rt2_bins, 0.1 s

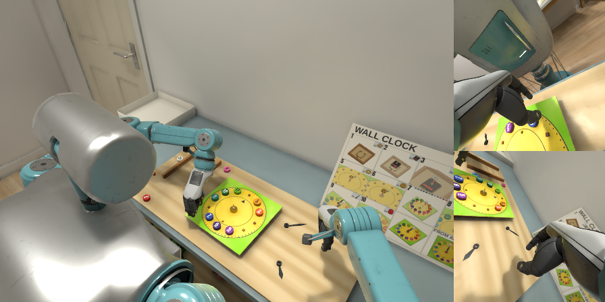R 474 -303 149, 1 0 -100, 83 56 1, 19, tips 15 23 124, 15 71 125, 6 44 74. L 381 66 88, 1 -1 -100, 95 31 1, 18, tips 15 -24 124, 15 -71 126, 6 -43 73. Base. Camera -8 -421 801, 58 52 -62, 64 -77 -4

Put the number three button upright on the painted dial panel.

0 128 128 128 128 128 128 206 128 128 128 128 128 128 128 128 128 125 148 130 127 128 102 206 128 128 128 128 128 128 128 128 129 128 128 128
